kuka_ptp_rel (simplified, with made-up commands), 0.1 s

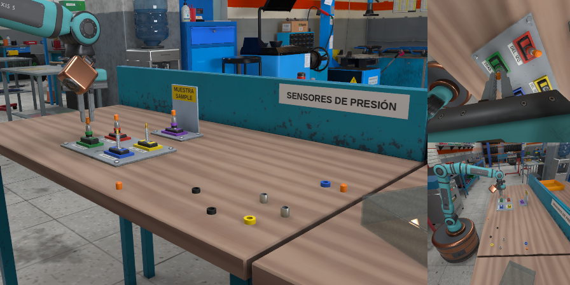R joints -26 8 97 0 75 115, 663 299 82, 0 0 -100, 100 3 0, 11. Camera 543 -873 296, 36 90 -25, 92 -38 -2

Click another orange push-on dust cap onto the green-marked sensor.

PTP_REL {A1 0.00, A2 0.03, A3 0.13, A4 0.00, A5 -0.16, A6 0.00}
GRIP(0.1)
